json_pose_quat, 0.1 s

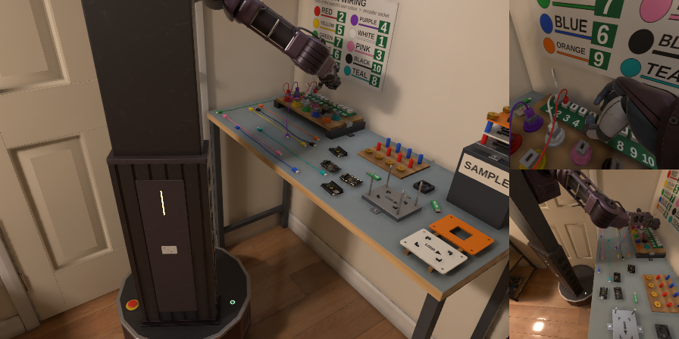R 391 -551 920, 52 23 -82, 57 -81 14, 12, tips 15 22 90, 14 56 92, 5 37 62, -9 34 54, -18 32 49. Base. Camera -1053 -221 1446, 85 -4 -53, -4 -100 1
{"arm": {"position": [0.391, -0.551, 0.920], "rotation": [0.023, -0.902, -0.310, -0.298], "gripper": 0.012, "thumb": [0.015, 0.022, 0.090], "index": [0.014, 0.056, 0.092], "middle": [0.005, 0.037, 0.062], "ring": [-0.009, 0.034, 0.054], "little": [-0.018, 0.032, 0.049]}, "base": [0.000, 0.000, 0.000]}

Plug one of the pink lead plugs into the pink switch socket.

{"arm": {"position": [0.344, -0.531, 0.937], "rotation": [-0.043, -0.866, -0.392, -0.306], "thumb": [0.015, 0.022, 0.091], "index": [0.014, 0.056, 0.091], "ring": [-0.009, 0.034, 0.055]}}
